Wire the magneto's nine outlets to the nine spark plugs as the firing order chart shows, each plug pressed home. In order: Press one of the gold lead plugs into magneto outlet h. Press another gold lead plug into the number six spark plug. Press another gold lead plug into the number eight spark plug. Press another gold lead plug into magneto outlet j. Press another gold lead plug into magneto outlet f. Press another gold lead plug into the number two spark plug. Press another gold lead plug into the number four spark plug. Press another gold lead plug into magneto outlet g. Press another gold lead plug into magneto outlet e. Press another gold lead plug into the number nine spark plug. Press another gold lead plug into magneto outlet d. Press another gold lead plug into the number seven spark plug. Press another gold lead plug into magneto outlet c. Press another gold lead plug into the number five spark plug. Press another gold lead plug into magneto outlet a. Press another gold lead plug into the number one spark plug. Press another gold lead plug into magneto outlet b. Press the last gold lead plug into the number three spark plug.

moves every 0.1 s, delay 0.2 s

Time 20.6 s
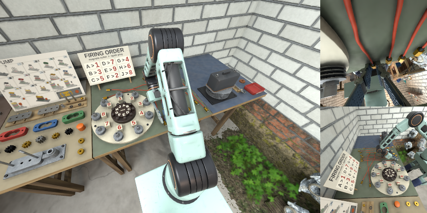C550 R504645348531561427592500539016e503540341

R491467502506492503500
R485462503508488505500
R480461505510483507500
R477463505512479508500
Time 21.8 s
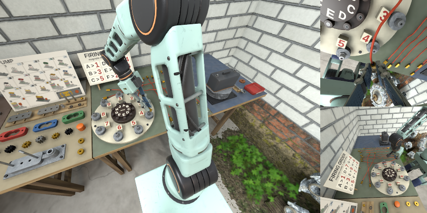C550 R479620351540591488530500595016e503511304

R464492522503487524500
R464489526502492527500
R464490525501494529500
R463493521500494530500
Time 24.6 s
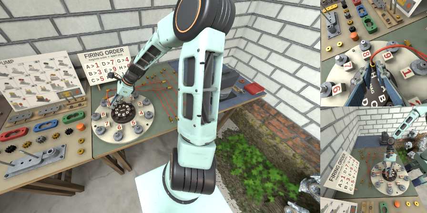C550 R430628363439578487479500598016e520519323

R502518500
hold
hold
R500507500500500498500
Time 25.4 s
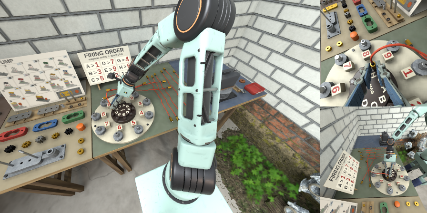C550 R431629362439578486478501598016e521519322

hold
R500500500
hold
hold
R500500500500500500500
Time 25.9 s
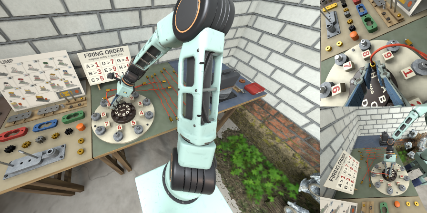C550 R431629362440579486478500598016e520519323

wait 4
R500500500500500500510
R500500500500500500508
hold
hold
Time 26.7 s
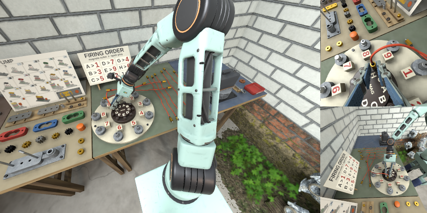C550 R431629362440579486478500598026e520519322

R502499500
R507492502
R514484505500499498500
R520479511502497493500
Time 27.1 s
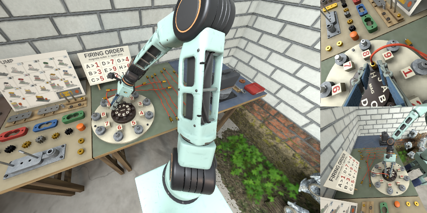C550 R432628362440579486478501598024e521519321

R523480516503495487500
R522486522505493481500
R519493529507491477500
R515498534508491475500
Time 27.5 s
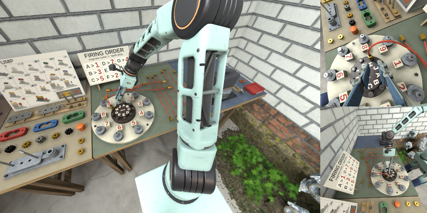C550 R442620369456589487472500596024e517515316

R513501537509491475500
R511502538511491476500
R510504539512491476500
R508505540513491476500
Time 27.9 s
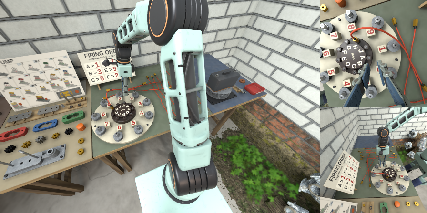C550 R447619383487599493460501592024e507519320

R507507541513491476500
R506509540514491477500
R506510540515491478540
R505510538515492480540
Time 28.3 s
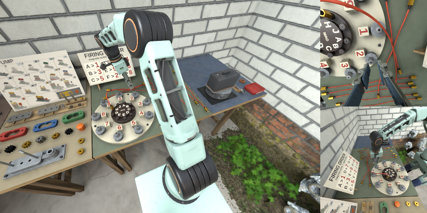C550 R452622402525596514447501585024e488531327

R504511535514493482540
R503513531513494484538
R503514527511494486500
R503515521509495489500
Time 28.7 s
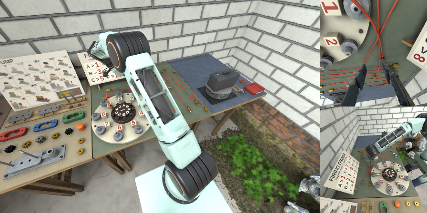C550 R454626417547581535440500580058e476542330

R504516516507496493500
R504516511504498496500
R503513506502499498500
R501507503
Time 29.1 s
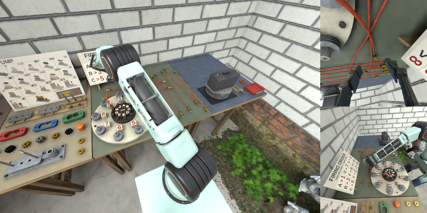C550 R456633424554571545436500577070e470549331

hold
hold
R502502501500500500460
R508510508501500500460
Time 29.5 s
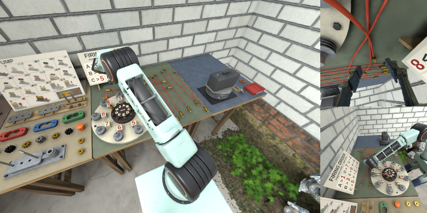C550 R456635425555570546435500576070e470550332

R513517515501501500460
R509514512500501500460
hold
hold
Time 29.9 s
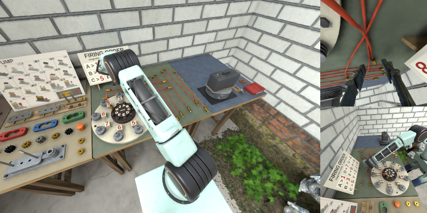C550 R460639429555570546436500577043e470553334

hold
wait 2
R501500501
R503500502
R505499503
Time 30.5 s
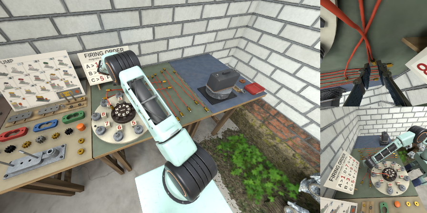C550 R460640430555570546436500577022e470554335

R505499504500499499500
R504500504
R504500504500500500500
R504499504
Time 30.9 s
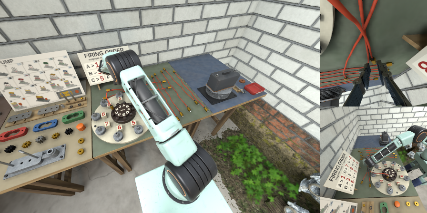C550 R462639431555569546436500576022e471554335

R504500503
R504500503
R504502503
R502504501
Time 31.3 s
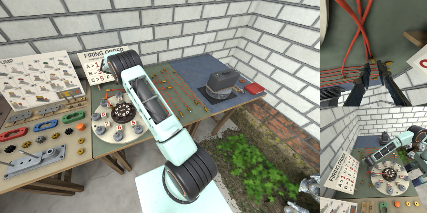C550 R464639433555569546436500577022e472554336

R500506500
R500505500
R500505500
R500506500
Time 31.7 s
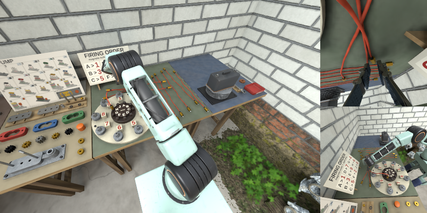C550 R464641433555569546436500577022e472555337

R500507500
R500506500
R500504500
R500500500
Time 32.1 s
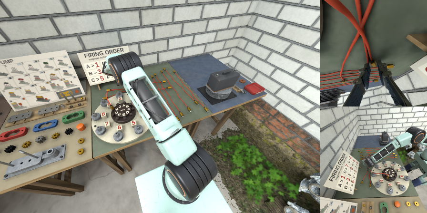C550 R464644433555569546436500577022e471556337

hold
hold
hold
hold
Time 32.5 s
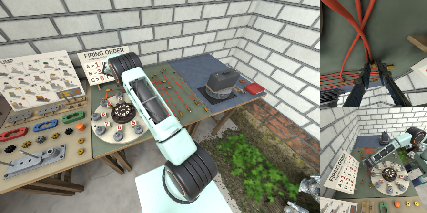C550 R464644433555569546436500577022e471556337

hold
R500501500
R500502500500500500540
hold
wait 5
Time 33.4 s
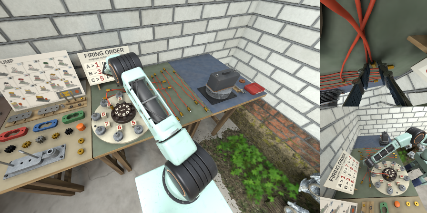C550 R464644433555569546436500577036e471557337

hold
hold
hold
R500500500
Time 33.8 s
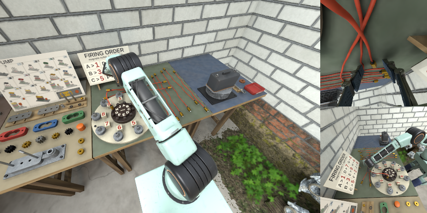C550 R464644433555569546436500577061e471557337

R500497500
R499493500500500500483
R497490498
R494490495
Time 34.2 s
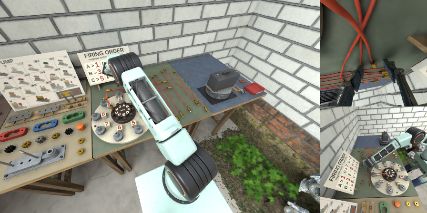C550 R464643433555569546436500577062e472556337

hold
hold
R500500500
hold
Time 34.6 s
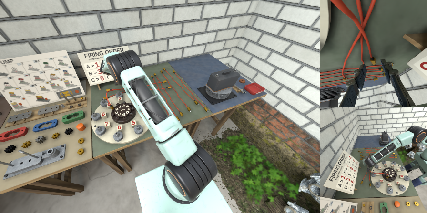C550 R463640432555569546436500577045e471554336

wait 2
R499501500500500500487
R498503500
R497505499
R499505500500500501500
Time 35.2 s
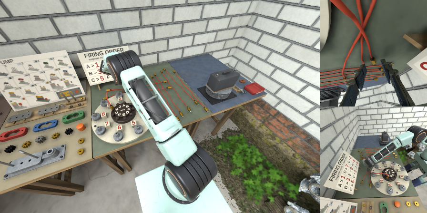C550 R462640432555569546436500577039e471555336

R502504501
R504504502
R503504503
R503504503
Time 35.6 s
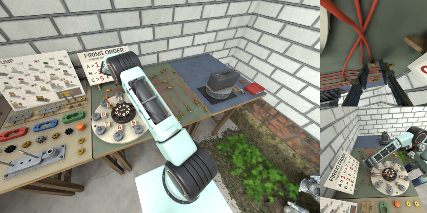C550 R462642432555570546436500577032e471555336

R503504503
R503504502
R502504502
R501503501
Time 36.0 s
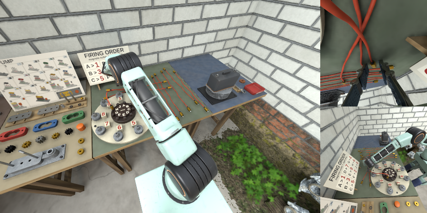C550 R464644433555570546436500577032e471557337

R500502500
R500500500
hold
hold
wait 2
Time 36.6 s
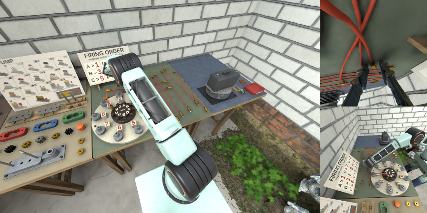C550 R464645433555570546436500577032e471557337

hold
R500502500
R500503500
hold
R500503500500500500468
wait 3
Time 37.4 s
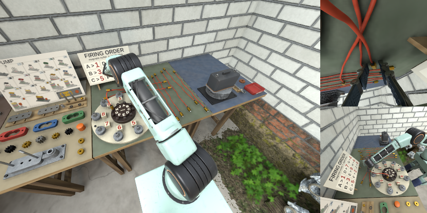C550 R464645433555569546436500577022e471557337

hold
hold
hold
hold
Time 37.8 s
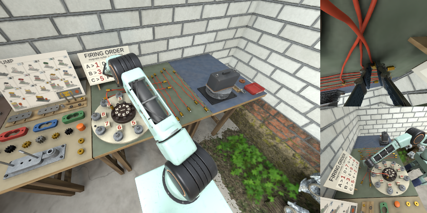C550 R464645433555569546436500577016e471557337

R499492496499500502500
R498481489497500503500
R499472478495500506500
R499472466492501510500
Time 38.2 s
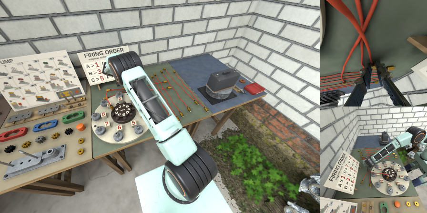C550 R464641431553571545436500577016e473552336

R498471455489502513500
R496472449486501515500
R495476447485501516500
R495478445484501517500
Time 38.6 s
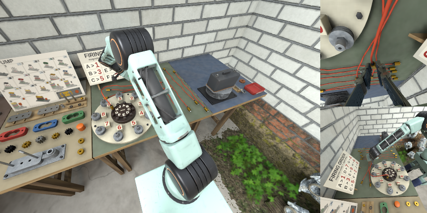C550 R463629413539586534436499577016e485532327

R494480444484500518500
R494481444484500518500
R493484444484500518500
R492487445483499518500
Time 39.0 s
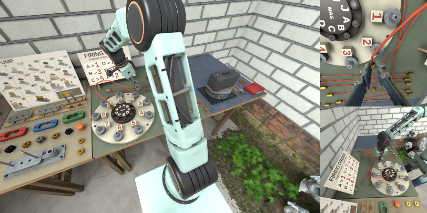C550 R461621391518597516436499577016e497520319

R491490444483499518500
R491493444483499518500
R490496442482498519500
R489497443482498519500
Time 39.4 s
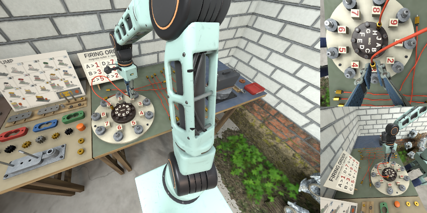C550 R457615364488599491435499576016e512510305

R489499445483498518500
R489502448484498517500
R490504454486499515500
R491506461488499513500
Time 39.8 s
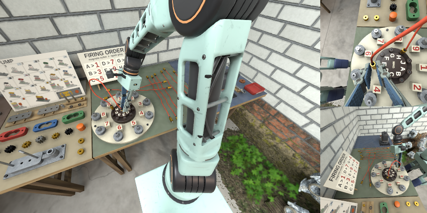C550 R452615340464587468433500575016e517508300

R492508468490499511500
R493510474492499509500
R494511482495499505500
R495510490497500503500
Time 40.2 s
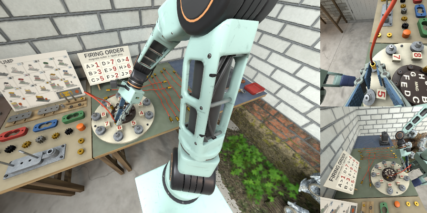C550 R449618326451575456433500574016e519508301

R497506495
hold
hold
hold
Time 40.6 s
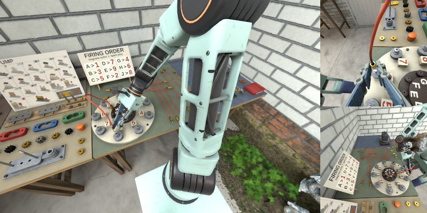C550 R447621322448571453433500574016e520509305

hold
hold
hold
hold
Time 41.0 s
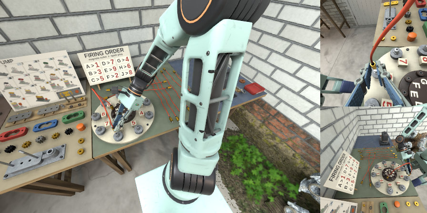C550 R447621322448572453433500574016e520509305

hold
hold
hold
hold
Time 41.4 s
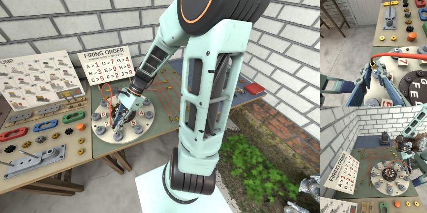C550 R447621322448572453433500574016e520509305

hold
hold
hold
hold
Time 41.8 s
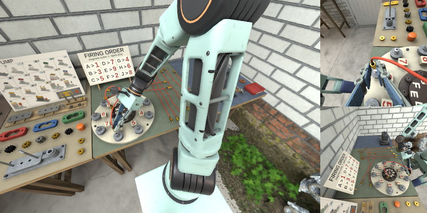C550 R447621322448572453433500574016e520509305

hold
R500501500
R500507500
R499512499500500499500
R499510500
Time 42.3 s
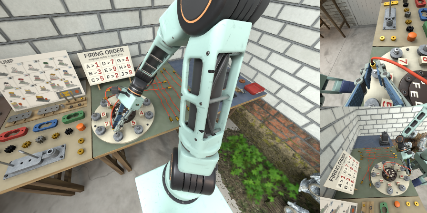C550 R447623322448572453432500574016e520510306

R499507500
R500507500
R500509500
R500511500501500499500
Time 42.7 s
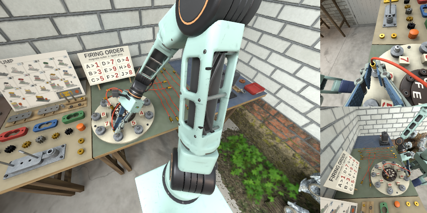C550 R447626322449572453432500574016e520511309

R500512500502500498500
R500512501
R500513501503500497500
R500514501
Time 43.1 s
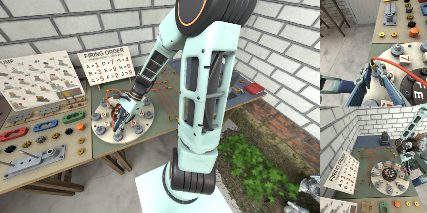C550 R447628322448571453432500574016e519512312

hold
hold
R500506501501500498500
R500500501500500499500
R500499501
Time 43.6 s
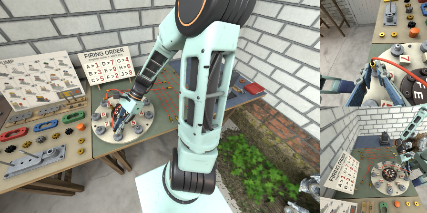C550 R447628323449572453432500574016e519512312

hold
hold
R501499501500500500510
R501499501500500501508
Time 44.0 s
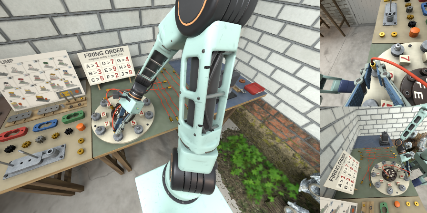C550 R447628322449572453432501574016e520512310

hold
hold
R503496503
R509489508500500499500
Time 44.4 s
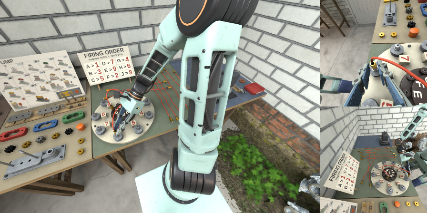C550 R447628322449572453432500574024e520512310

R515481514
R519476518500501500500
R523471522500503500500
R528467526500503500500
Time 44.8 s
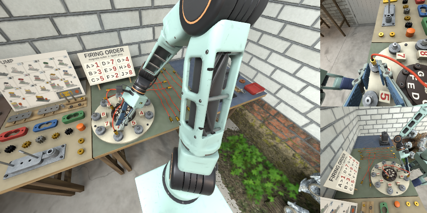C550 R453620328449572454433500574024e522510305

R531464528500503500500
R533462531500504500500
R534461536501507498500
R532462543502512496500
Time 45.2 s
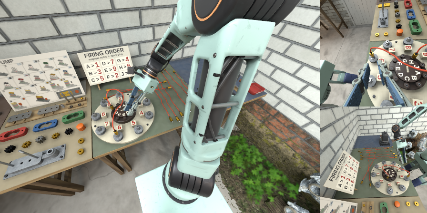C550 R467604340446573457437500578024e524507298

R525469547504517493500
R516480550505521489500
R506489550505524486500
R498498548505526485500
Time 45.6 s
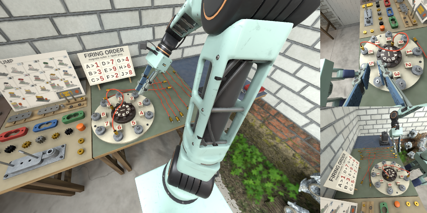C550 R478591360446581475458500591024e525506295

R493504544505528484500
R489507540503529483500
R487508535501530484500
R486509531499531485500
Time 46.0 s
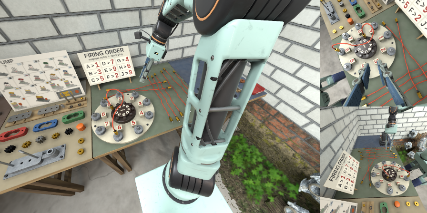C550 R476591379462593498498501600024e521507297

R486509525498531486500
R485509521497532488500
R485509518496533489500
R486508516495533491500
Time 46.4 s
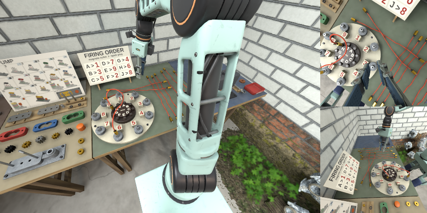C550 R470594391484599507544501590024e514510306

R486508513494533492500
R485508510494534494500
R485509509493533495500
R486508507493533496500
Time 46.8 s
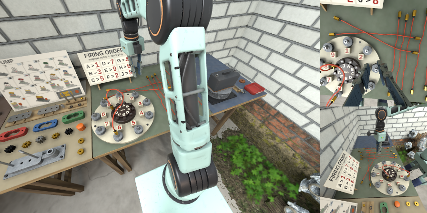C550 R464598397499600501582500557024e504518318

R485508506493534497500
R484508504493535499500
R484508504492534500500
R485508504492533501500
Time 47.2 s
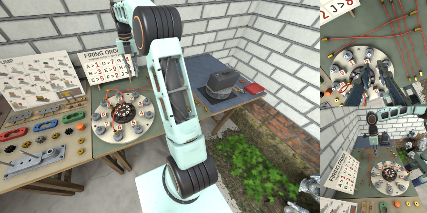C550 R457601399501599489600500509024e496529329

R483510505492533502500
R481511506492533503500
R481512507492534504500
R479513507492533506500
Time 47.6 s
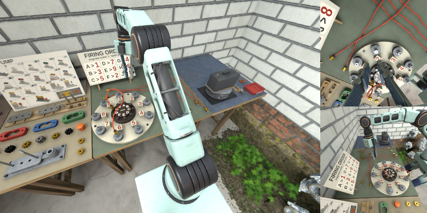C550 R450605402490597478591500459024e492539337

R477514508492532508500
R475517511492531510500
R471521513492529512500
R466526515492526515500
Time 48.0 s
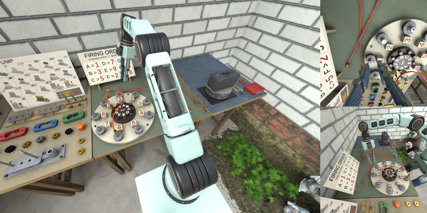C550 R440612405468591475561500421024e494544341

R464530518493521516500
R465531519494515517500
R466531518495511516500
R469529516497508515500
